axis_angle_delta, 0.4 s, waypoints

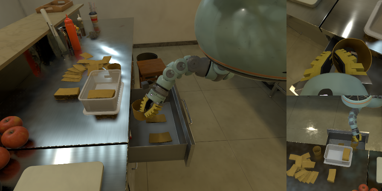R 82 297 247, -38 55 -74, 82 58 1, 0. Camera -386 303 725, 77 0 -63, -3 -100 -5

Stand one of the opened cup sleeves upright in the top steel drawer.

position: 6.8 0.1 -15.3; rotation: -0.13 0.02 0.99 0.9; gripper: 0.0
